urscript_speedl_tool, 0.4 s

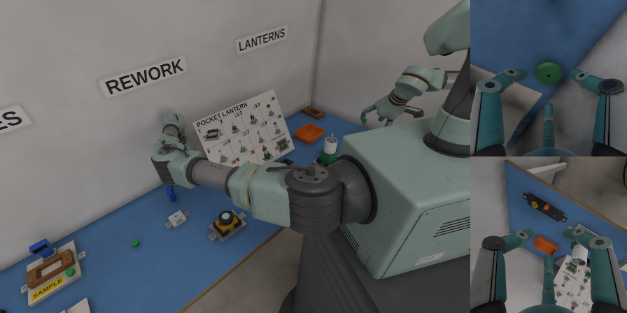R 490 525 791, -4 89 46, -85 21 -48, 55, tips 0 -36 147, 30 18 147, -31 17 147. L -272 659 767, -1 100 10, -99 0 -13, 78, tips 0 47 147, 41 -23 147, -41 -24 146. Base. Camera 717, -6 63 78, 100 10 0

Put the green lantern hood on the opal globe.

speedl(in_tool([0.000, 0.000, 0.000, 0.00, 0.00, 0.00]), a=5) # right
rq_move(156) # right
set_thumb([0.000, 0.000, 0.000]) # right
set_index([0.000, 0.000, 0.000]) # right
set_middle([0.000, 0.000, 0.000]) # right
speedl(in_tool([0.003, 0.002, 0.040, 0.00, 0.00, 0.00]), a=5) # left
rq_move(131) # left
set_thumb([0.000, -0.012, 0.000]) # left
set_index([-0.010, 0.005, 0.000]) # left
set_middle([0.011, 0.008, 0.000]) # left
set_base([0.000, 0.000, 0.000])
